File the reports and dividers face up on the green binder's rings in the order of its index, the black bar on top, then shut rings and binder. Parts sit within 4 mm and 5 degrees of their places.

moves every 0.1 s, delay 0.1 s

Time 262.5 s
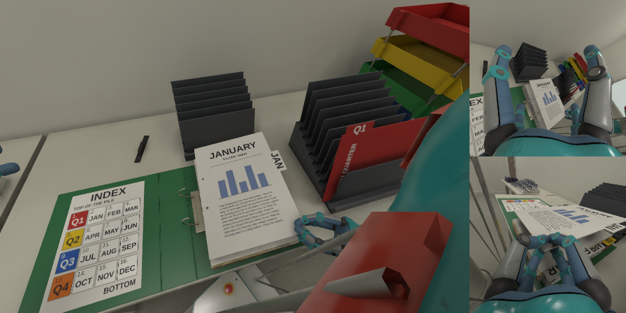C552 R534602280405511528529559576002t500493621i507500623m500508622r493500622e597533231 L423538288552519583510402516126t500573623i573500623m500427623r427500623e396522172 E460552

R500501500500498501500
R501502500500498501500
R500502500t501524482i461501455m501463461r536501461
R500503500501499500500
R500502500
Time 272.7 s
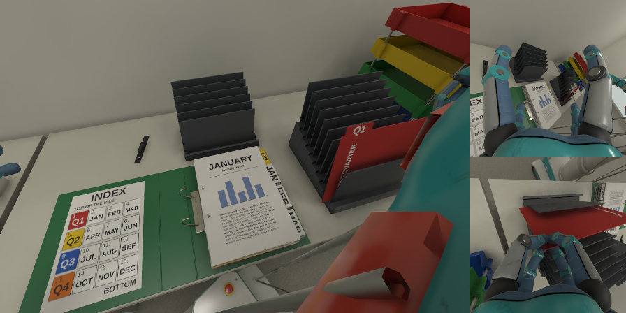C552 R626574336465588469417486554000t500494621i507500622m500507621r493500622e635494287 L423538288552519583510402516126t500573623i573500623m500427623r427500623e396522172 E460552

Rt500526477
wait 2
R501496499
R501493499501500500500
R502488498501500501500
R502483497502500502500
R502479497503501505500
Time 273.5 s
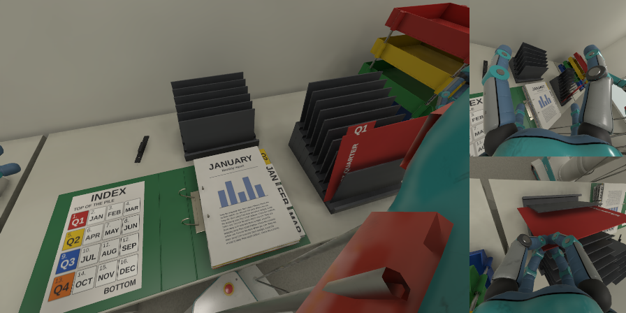C552 R626571335464588470417485554000t500494621i507500622m500507621r494500622e636492286 L423538288552519583510402516126t500573623i573500623m500427623r427500623e396522172 E460552

R500477496504502508500
R494478494504502509500e507491485
R488481493504501509500e506492484
R479485493503501507500
R471488492
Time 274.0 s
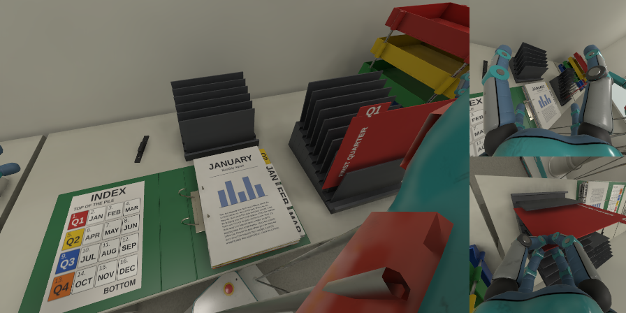C552 R624560333453585477421471554000t500494621i506500622m500507621r494500622e640487278 L423538288552519583510402516126t500573623i573500623m500427623r427500623e396522172 E460552

R464490490
R461491489500500501500
R457492488e500508487
R454492487e499510489
R451492486t500525479e499507494
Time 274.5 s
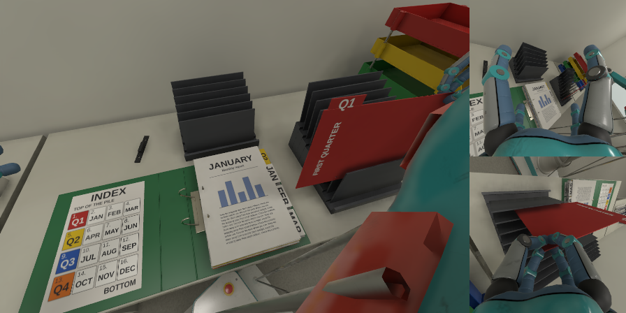C552 R604556327450584478423468554000t500494621i506500622m500507621r494500622e641486271 L423538288552519583510402516126t500573623i573500623m500427623r427500623e396522172 E460552

R450493486
R448494486
R447493485
R448493485499500500500
R449493486
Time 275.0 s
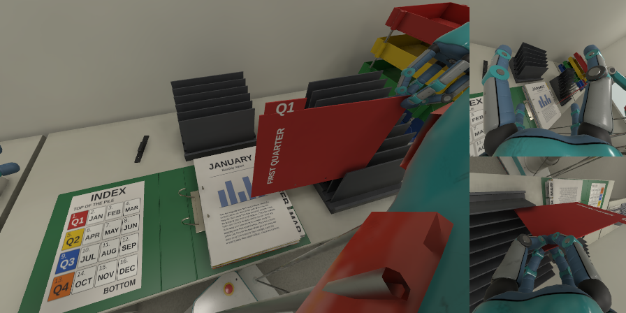C552 R573552319450584478423467554000t500494621i506500622m500507621r494500622e640490273 L423538288552519583510402516126t500573623i573500623m500427623r427500623e396522172 E460552

R453494486499501501500i462500458
R458495487498503502500
R468497489495506503500
R479499491493509504500
R489501493491511506500
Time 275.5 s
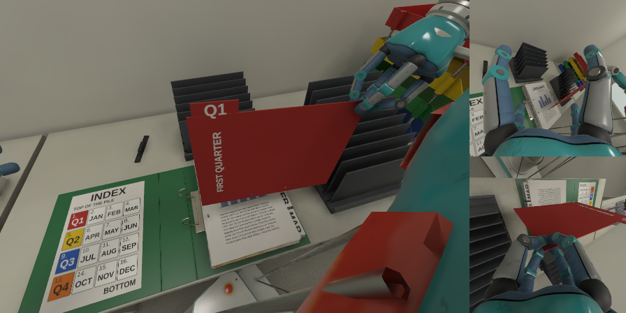C552 R552550313447582478426469559000t500494621i506500622m500507621r494500622e637494281 L423538288552519583510402516126t500573623i573500623m500427623r427500623e396522172 E460552

R495502494490513507500
R498503495489513507500
R499504495488513507500
R499504496488513507500
R498504496488513507500
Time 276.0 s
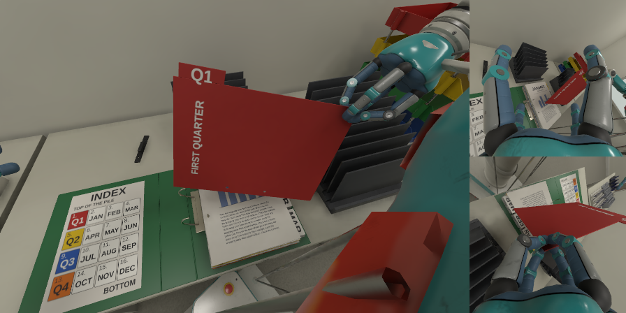C552 R548552309432570477447476582000t500494621i506500622m500507621r494500622e636501271 L423538288552519583511402516126t500573623i573500623m500427623r427500623e396522172 E460552

R497506495488513507500
R497507494488513508500
R498507493488512508500
R497508493488512507500
R496510492488512507500
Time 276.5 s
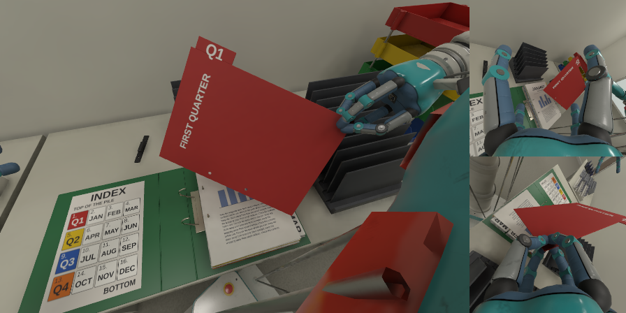C552 R546556306418554480471491595000t500494621i506500622m500507621r494500622e633507261 L423538288552519583510402516126t500573623i573500623m500427623r427500623e396522172 E460552

R496511491488512508500
R496513490488513508500i462500457m501464464r536500462
R495514489488513507500
R494516488488512507500
R494518487489512508500
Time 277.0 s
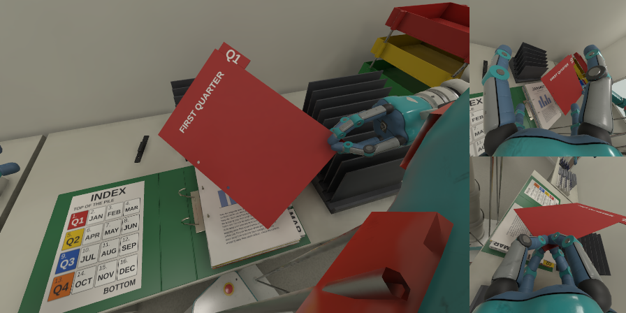C552 R543562302409541489492509599000t500494621i506500622m500507621r494500622e629513251 L423538288552519583510402516126t500573623i573500623m500427623r427500623e396522172 E460552

R494519485489512508500
R494521483488512508500
R493523482488512508500
R493526481488512508500
R493528479488512508500
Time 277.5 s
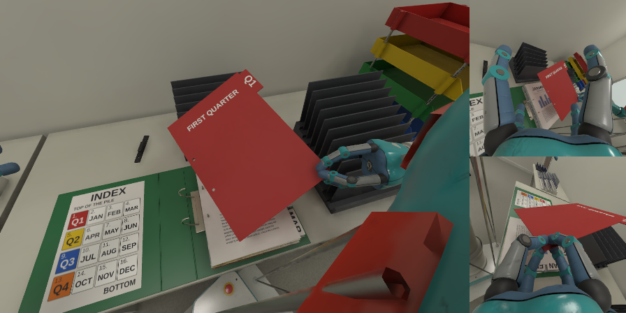C552 R539575293403525505513534593000t500494621i506500622m500507621r494500622e616521235 L423538288552519583511402516126t500573623i573500623m500427623r427500623e396522172 E460552

R494529479488511508500t501525479i462500456m501464464
R494532478489511508500t501525479m501464464
R495534479490510507500t501525479m501464464
R495531482492508506500t501525479m501464464
R497527486494506504500t501525479m501464464
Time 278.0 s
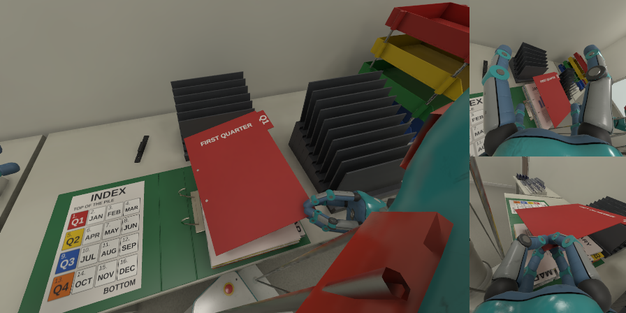C552 R536592282403514520525555580000t500494621i506500622m500507621r494500622e601529227 L423538288552519583510402516126t500573623i573500623m500427623r427500623e396522172 E460552

R498520492497503502500t501525479m501464464
R500513497499501501500t501525479m501464464
R500506500t501525479m501464464
R500503500t501524479m502464464
Rt501524479m502464464
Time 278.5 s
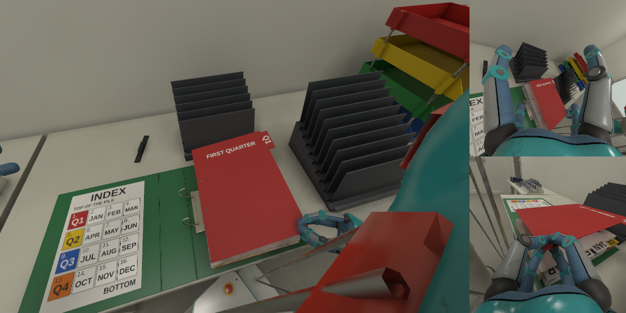C552 R535601279404512524526559576000t500494621i506500622m500507621r494500622e597532229 L423538288552519583511402516126t500573623i573500623m500427623r427500623e396522172 E460552

Rt501524479m502464464
Rt501525479m502464464
Ri462500455m502464464
Rm502464464
R500500500500500500500t501524480m502464464
R500502500499500500500t501524480m502464464
R499505499t501524480m502464464
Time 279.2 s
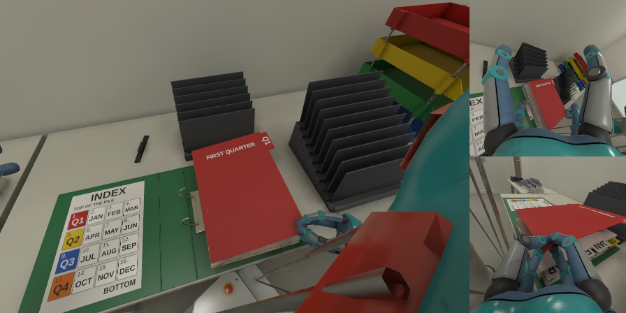C552 R535602280404513524526560576000t500494621i506500622m500507621r494500622e596532230 L423538288552519583510402516126t500573623i573500623m500427623r427500623e396522172 E460552

R499506499t501524480m502464464
R499504500500500500500t501524480m502464464
R500501500t501524480m502464464
Rt501524480m502464464
Rt501524480m502464464
R500499500t501524480m502464464
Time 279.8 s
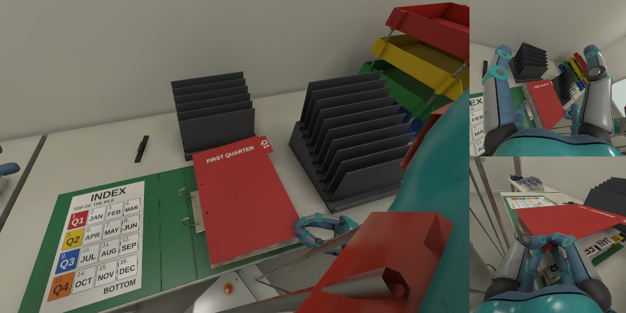C552 R535604279404513523527560575000t500494621i506500622m500507621r494500622e595534231 L423538288552519583510402516126t500573623i573500623m500427623r427500623e396522172 E460552

Rt501524480m502464464
Rt501524480m502464465
Rt501524480m502464464
R500499500t501524480m502464464
R500500500t501524480m502464464
R500501500t501524480m502464464
R500502500t501524480i461500454m502464464
R501503500t501524480m502464464
R501505499t501524480m502464464
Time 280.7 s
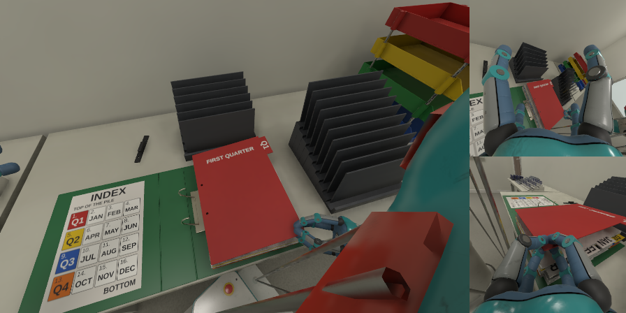C552 R535605279404513523527560575000t500494621i506500622m500507621r494500622e595534232 L423538288552519583510402516126t500573623i573500623m500427623r427500623e396522172 E460552

R500505500t501524480m502464464
R500505500t501524480m502464464
R500504500t501524480m502464464
R500502499t501524480m502464464
R500500500t501524480m502464464
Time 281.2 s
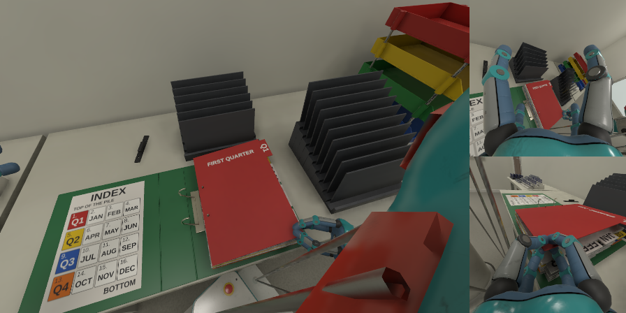C552 R535608279404513523527560575000t500494621i506500622m500507621r494500622e593536234 L423538288552519583510402516126t500573623i573500623m500427623r427500623e396522172 E460552

R500499500t501524480m502464464
Rt501524480m502464464
R500499500500500500500t501519486i467500467m502471475r530500474
Rt500507496i486500491m501488493r512500493
Rt500499500i501500500m500501500r499500500
Rt500498500i502500500m500502500r498500500
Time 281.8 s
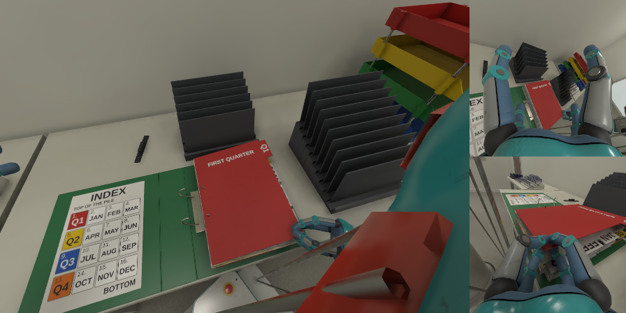C552 R535609279404513523527560575003t500492622i508500623m500509622r492500622e593536234 L423538288552519583510402516126t500573623i573500623m500427623r427500623e396522172 E460552

Rt500498500i503500500m500503500r498500500
Rt500499499
hold
Rt500500499r500500499
hold
Rm500500499r500500499
hold
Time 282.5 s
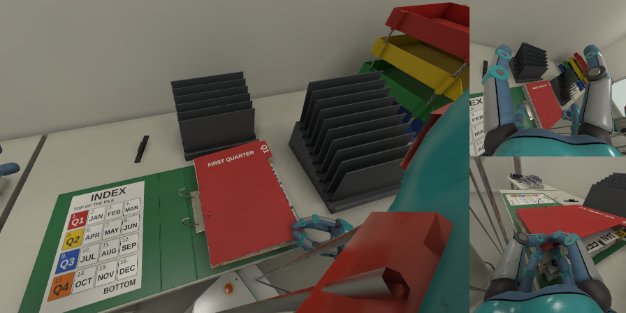C552 R535609280404513523527560575008t500490621i510500622m500511622r490500622e593536234 L423538288552519583510402516126t500573623i573500623m500427623r427500623e396522172 E460552

hold
hold
R504499498m500499500 Lt500492500i491500500m500509500r509500500
R508498496 Lt500488500i488500500m500512500r512500500
R513498494 Lt500489500i489500500m500511500r511500500
R517498492 Lt500491499i490500499m500510499r510500499
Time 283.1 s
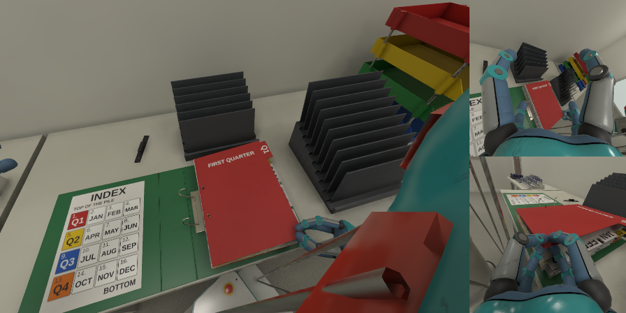C552 R537608278404513523527560575008t500490621i510500622m500511622r490500622e594536234 L423538288552519583510402516114t500564623i563500624m500437624r437500624e396522172 E460552

R520499490 Lt500493500i489500500m500511500r511500500
R519499491t500501500m500499500 Li489500500m500511500r511500500
R514498493t500499501i503500500m500501501r498500501 Lt500495500i488500500m500512500r512500500
R509498495501500500500t500498501m500502501 Lt500494500i488500500m500512500r512500500
R505499497t500497502r497500502 Lt500493500i488500500m500512500r512500500
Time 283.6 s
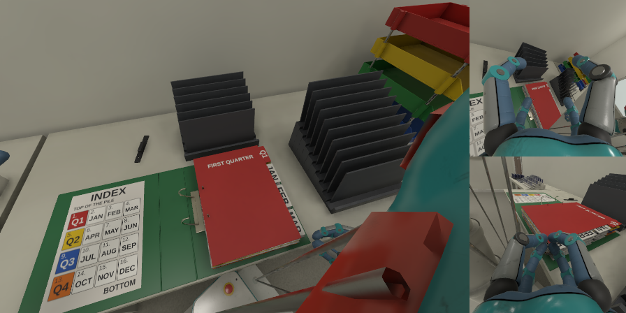C552 R546608274404513524527560576008t500490621i511500622m500511622r489500622e597534233 L423538288552519583510402516087t500553623i547500623m500453623r453500623e396522172 E460552

R502499499t500497502i502500501m500502501 Lt500492500i488500500m500512500r512500500
Lt500491500i488500500m500512500r512500500
Rr499500500 Lt500491500i488500500m500512500r512500500
Lt500489500i489500500m500511500r511500500
Lt500488500i494500500m500506500r505500500 B500500499
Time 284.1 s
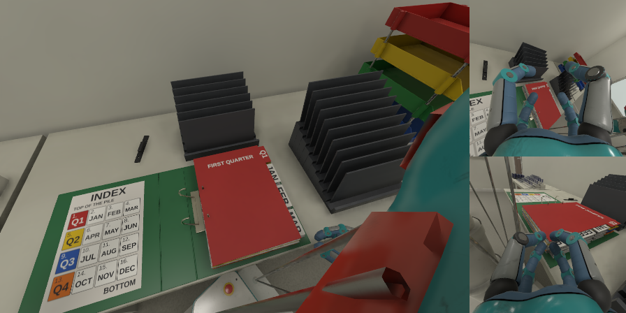C552 R547608274404513524527560576013t500487623i514500623m500513623r487500623e597534233 L423538288552519583510402516060t500542623i532500623m500468623r468500623e396522172 E460552

Lt500488500i496500500m500504500r504500500 B500500493
Lt500495500i497500499m500503499r503500499 B500500483
Lt500490497i483500494m500517494r518500494 B499500470
L501499500t500495500i499500500m500501500r501500500 B499499460
Lt500491497i489500496m500511496r511500496 B499499450
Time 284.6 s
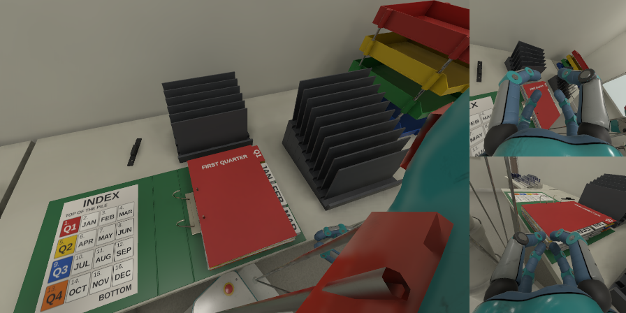C552 R547608274404513524527560576013t500487623i514500623m500513623r487500623e597534233 L423538288552519583511402516031t500526622i519500621m500481621r482500621e396522172 E460552

Lt500500501i507500502m500493502r493500502 B499499442
R501499500 L500499501i506500502m500494502 B499498434
R501499499 B499497427
B499497422
L501499501 B499496418
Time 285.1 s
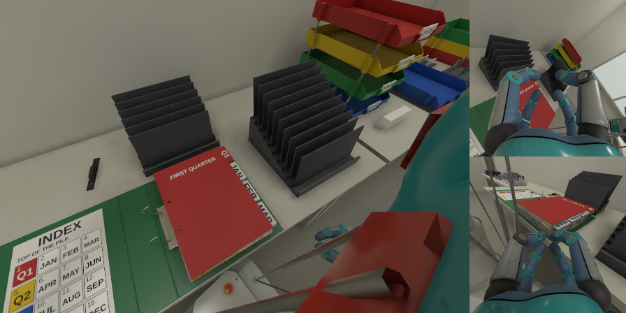C552 R547608274404513524527560576013t500487623i514500623m500513623r487500623e597534233 L423538289552519583510402516038t500526623i525500623m500475623r475500623e396522172 E460552

B499495416
B498494416
B498493417
B498492419
B498491424
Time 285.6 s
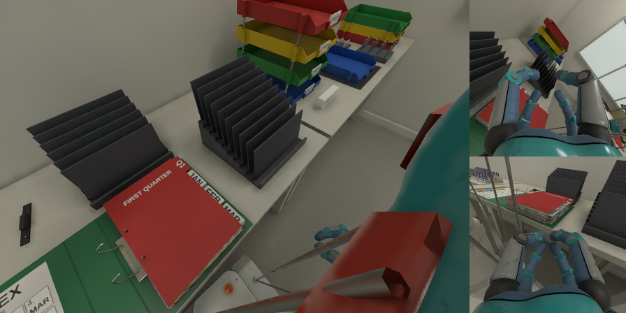C552 R547608274404513524527560576013t500487623i514500623m500513623r487500623e597534233 L423538289552519583510402516038t500526623i526500623m500474623r475500623e396522172 E460552

L500499500 B498490429
B499489436
B499488444
L500499500 B500488454
B501487463
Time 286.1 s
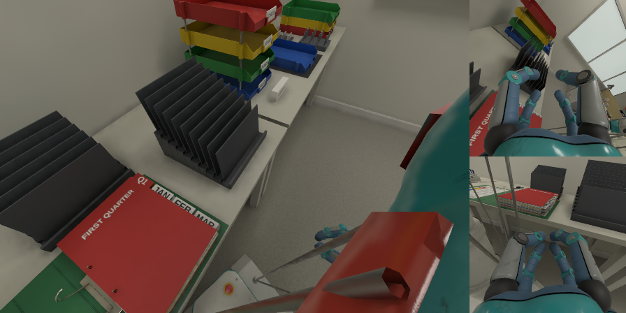C552 R547608274404513524527560576013t500487623i514500623m500513623r487500623e597534233 L423538289552519583511402516038t500526623i526500623m500474623r475500623e396522172 E460552

R500499500 B501486475
L499499500 B502486487
R500499500 L499499498
R500499499
hold
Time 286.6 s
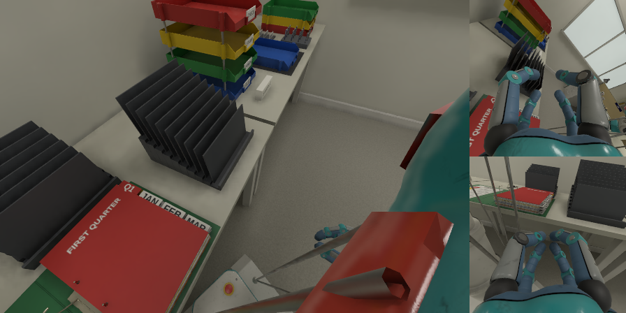C552 R547608274404513524527560576013t500487623i514500623m500513623r487500623e597534233 L423538288552519583511402516038t500526623i526500623m500474623r475500623e396522172 E460552

hold
R500499500 B500500500
R500501500e497504499 L500502500
R501507499e493511497 L502507499e502511500
R500515500e490519496 L500515499e502519499
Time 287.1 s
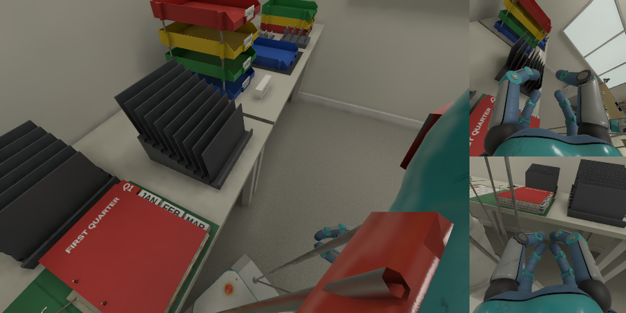C552 R547608274404513523527560576013t500487623i514500623m500513623r487500623e596533233 L423538288552519583511402516038t500526623i526500623m500474623r475500623e396522172 E460552

R499522501e490524498 L498522500e503523499
R499526500e489527503 L499526499e505526499
R500523499e492525502 L501523499e504524500
R501519500e495522499 L501519500e501522500
R500519500e496521498 L500519500e501521500
